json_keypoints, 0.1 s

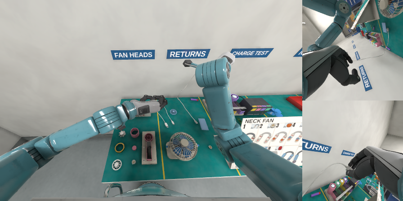R 526 -283 430, 59 -29 -76, 40 -71 58, 11, tips 14 31 124, 21 58 125, 4 58 125. L 448 -22 345, 93 -28 -22, 26 96 -12, 13, tips 17 -27 106, 17 -67 107, 6 -44 75. Base. Head 0 46. Camera 122 0 654, 70 0 -72, 0 -100 0
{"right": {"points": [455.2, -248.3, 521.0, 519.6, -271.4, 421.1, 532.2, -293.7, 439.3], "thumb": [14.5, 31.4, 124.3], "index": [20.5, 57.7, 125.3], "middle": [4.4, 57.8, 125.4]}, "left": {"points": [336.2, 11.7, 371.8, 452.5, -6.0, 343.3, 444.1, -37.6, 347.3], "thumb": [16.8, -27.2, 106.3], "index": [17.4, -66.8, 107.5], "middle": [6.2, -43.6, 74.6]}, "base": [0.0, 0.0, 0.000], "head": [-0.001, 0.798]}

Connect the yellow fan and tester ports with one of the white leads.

{"right": {"points": [445.2, -242.5, 559.7, 522.6, -275.9, 473.8, 530.1, -288.8, 487.9], "thumb": [16.7, 53.4, 116.6], "index": [20.6, 44.7, 120.2], "middle": [4.6, 50.5, 122.2]}, "left": {"points": [332.5, -7.2, 353.1, 451.4, -27.4, 341.5, 441.7, -58.9, 343.4], "thumb": [16.8, -27.1, 106.3], "index": [17.5, -66.5, 107.3], "middle": [6.2, -43.4, 74.8]}, "base": [0.0, -0.2, 0.000]}
